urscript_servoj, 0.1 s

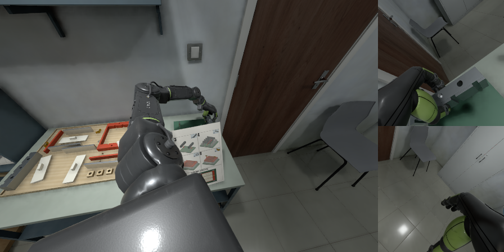R joints 128 92 -82 125 -85 97 -147, 332 -377 1211, 0 0 -100, 100 1 0, 96, tips 15 -12 123, 21 106 124, 4 106 125, -13 107 122, -28 104 102. L joints 44 84 -65 66 127 -43 -55, 435 598 887, 1 -2 -100, -96 29 -1, 26, tips 15 -27 124, 24 -67 126, 7 -67 126, -10 -42 56, -22 -42 51. Torso joints 456. Base. Head 66 43. Camera 57 79 1430, 30 66 -69, 91 -41 0
servoj([2.2338, 1.6114, -1.4328, 2.1783, -1.4794, 1.6911, -2.5737]) # right
rq_move(0) # right
set_thumb([0.015, -0.012, 0.123]) # right
set_index([0.021, 0.106, 0.124]) # right
set_middle([0.004, 0.106, 0.125]) # right
set_ring([-0.013, 0.107, 0.122]) # right
set_little([-0.028, 0.104, 0.102]) # right
servoj([0.7761, 1.4622, -1.1304, 1.1532, 2.2186, -0.7513, -0.9657]) # left
rq_move(187) # left
set_thumb([0.015, -0.027, 0.124]) # left
set_index([0.024, -0.067, 0.126]) # left
set_middle([0.007, -0.067, 0.126]) # left
set_ring([-0.010, -0.042, 0.056]) # left
set_little([-0.022, -0.042, 0.051]) # left
set_torso([0.456])
set_base([0.000, 0.000, 0.0000])
set_head([1.1498, 0.7521])

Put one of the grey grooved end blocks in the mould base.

servoj([2.2340, 1.6153, -1.4327, 2.1788, -1.4791, 1.6907, -2.5768]) # right
servoj([0.7728, 1.4634, -1.1285, 1.1537, 2.2201, -0.7489, -0.9682]) # left
rq_move(226) # left
set_thumb([0.021, -0.069, 0.103]) # left
set_index([0.021, -0.044, 0.117]) # left
set_middle([0.005, -0.046, 0.116]) # left
set_ring([-0.011, -0.042, 0.056]) # left
set_little([-0.021, -0.041, 0.051]) # left
set_base([0.000, 0.000, -0.0003])
